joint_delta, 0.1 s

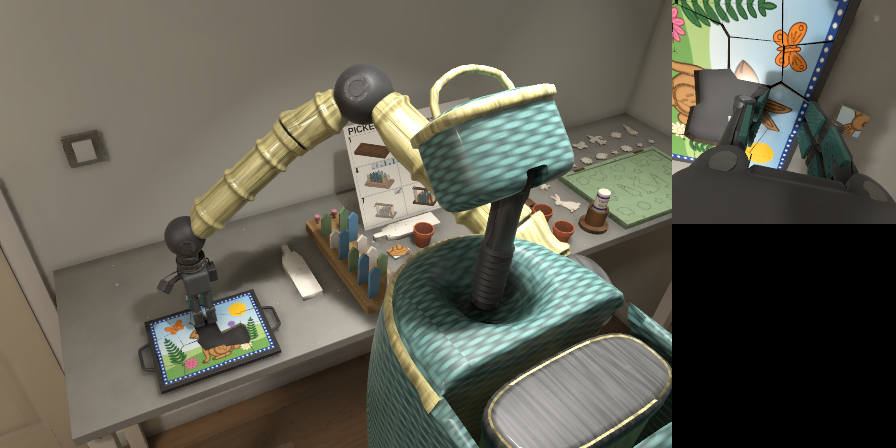R joints 121 -13 50 90 130 50 -8, 628 292 39, 0 0 -100, 99 -10 0, 49. Torso joints 638. Base. Camera -345 460 1057, 68 -37 -63, -49 -87 -1

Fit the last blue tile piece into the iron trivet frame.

R500501501500499501495510 B500500500
